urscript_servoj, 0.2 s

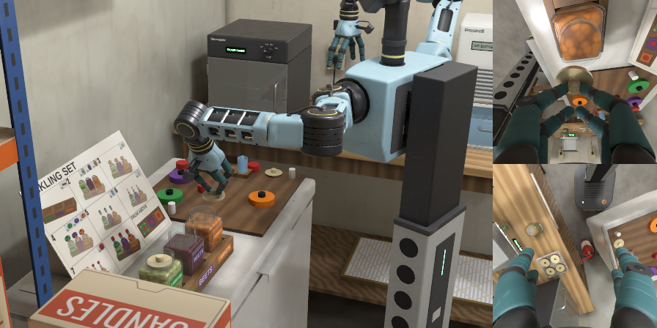R joints -8 133 37 118 -41 88 136, 347 -219 358, 0 0 -100, 0 100 0, 112, tips 19 -66 131, 19 66 131, -19 66 131, -19 -66 131. L joints 78 128 -81 112 -57 88 -4, 237 481 196, 10 -43 -90, 98 22 1, 14, tips 18 14 131, 19 -16 131, -19 -8 129, -19 8 129. Torso joints 734. Base. Camera -855 1549 905, 62 -67 -40, -73 -68 0
servoj([-0.1380, 2.3237, 0.6538, 2.0669, -0.7157, 1.5371, 2.3657]) # right
rq_move(0) # right
set_thumb([0.019, -0.066, 0.131]) # right
set_index([0.019, 0.066, 0.131]) # right
set_middle([-0.019, 0.066, 0.131]) # right
set_ring([-0.019, -0.066, 0.131]) # right
servoj([1.3564, 2.2321, -1.4075, 1.9626, -0.9953, 1.5343, -0.0668]) # left
rq_move(224) # left
set_thumb([0.018, 0.014, 0.131]) # left
set_index([0.019, -0.016, 0.131]) # left
set_middle([-0.019, -0.008, 0.129]) # left
set_ring([-0.019, 0.008, 0.129]) # left
set_torso([0.734])
set_base([0.000, 0.000, 0.0000])

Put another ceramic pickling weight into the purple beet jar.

servoj([-0.1384, 2.3248, 0.6539, 2.0669, -0.7159, 1.5369, 2.3660]) # right
servoj([1.3391, 2.1704, -1.3881, 1.6440, -1.0089, 1.6813, -0.2800]) # left
rq_move(255) # left
set_thumb([0.018, 0.009, 0.129]) # left
set_index([0.019, -0.008, 0.128]) # left
set_middle([-0.019, -0.007, 0.128]) # left
set_ring([-0.019, 0.008, 0.128]) # left
